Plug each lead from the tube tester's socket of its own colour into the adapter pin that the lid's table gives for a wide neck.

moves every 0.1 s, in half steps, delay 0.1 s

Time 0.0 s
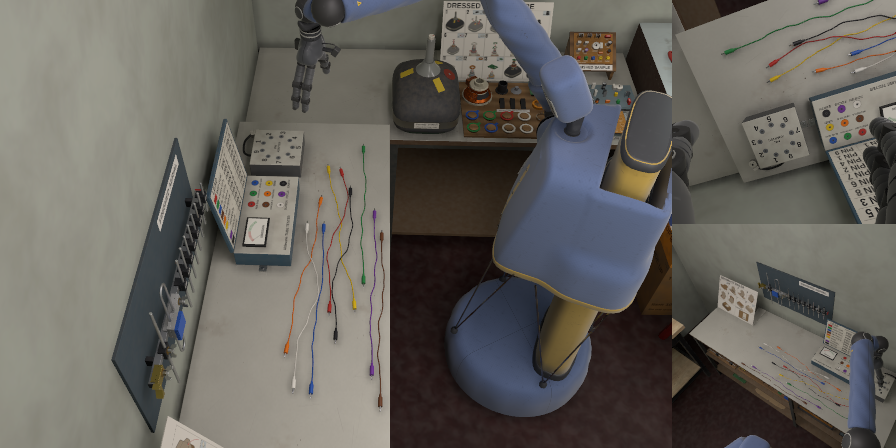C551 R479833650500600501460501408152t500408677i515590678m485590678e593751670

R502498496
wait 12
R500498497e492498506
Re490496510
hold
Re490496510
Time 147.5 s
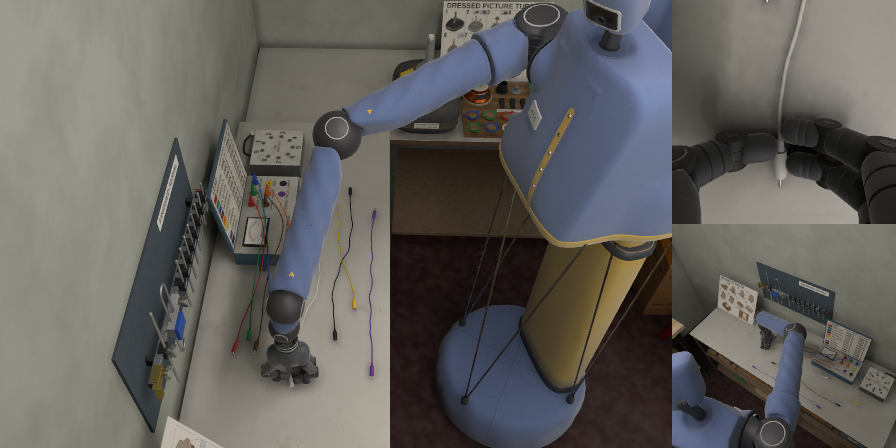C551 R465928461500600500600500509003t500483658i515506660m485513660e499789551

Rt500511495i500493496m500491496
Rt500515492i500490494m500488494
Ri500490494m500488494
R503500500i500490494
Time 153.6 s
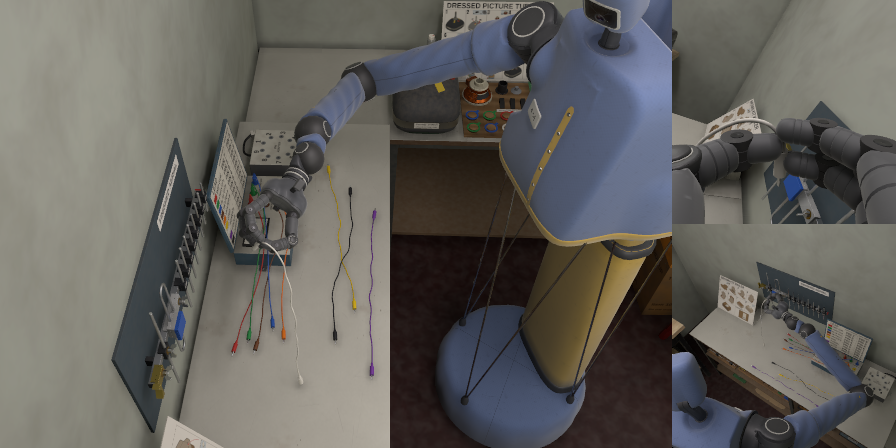C551 R454801476460508409419450531000t500487659i515503660m485511660e515833654

hold
hold
R505498497
R505500497
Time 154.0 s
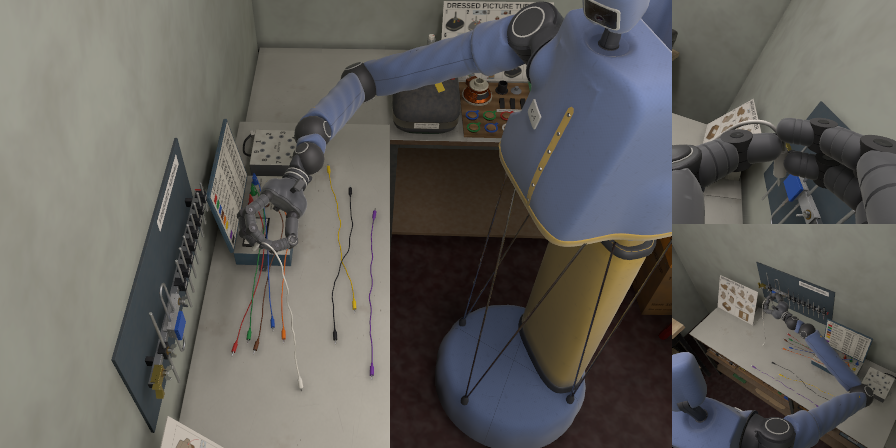C551 R454801476460508409419450531000t500487659i515503661m485511661e515833654

hold
hold
hold
hold
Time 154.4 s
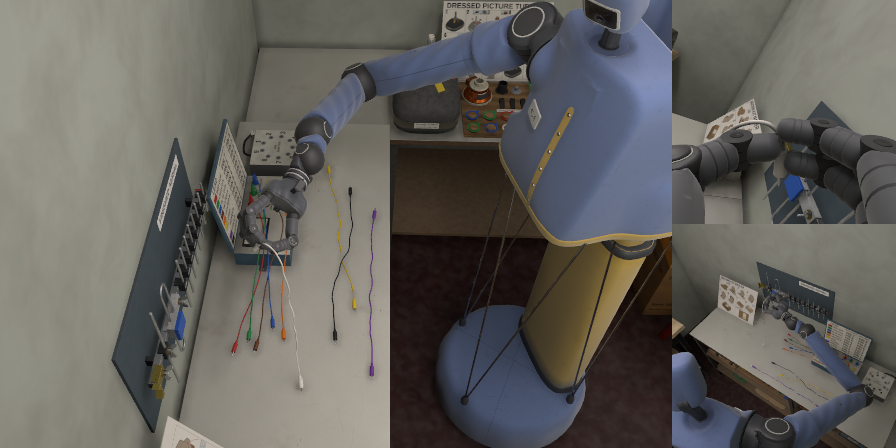C551 R454801476460508409419450531000t500487659i515503661m485511661e515833654

hold
R503484498
R504470499
R506456498
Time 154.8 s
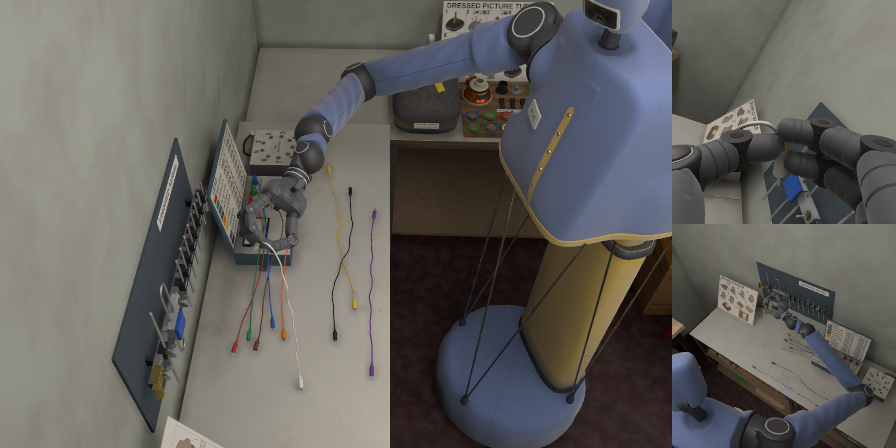C551 R454799476460508409419450531000t500487659i515503661m485511661e515833654

R508454497500498500500
R509466496
R509482496498496501500
R509492496
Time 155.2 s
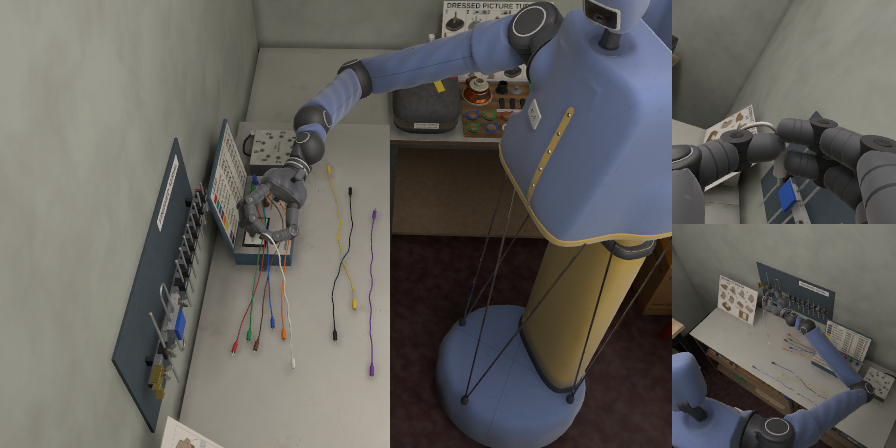C551 R456792476461507408419450531000t500487659i515503661m485511661e512829653

R509496499498498501500
R510498497498498501500
R512498496497496502500
R512496496
